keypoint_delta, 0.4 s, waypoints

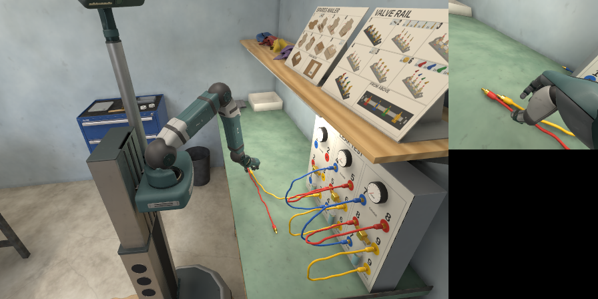R 108 853 1163, -12 93 36, 95 0 31, 18, tips 15 23 124, 15 70 125, 6 43 74. Base. Camera 909, -3 52 86, 100 6 0

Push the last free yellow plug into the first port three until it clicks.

R509522531505500499491500497t500505500i500496500m500500500 B501500500
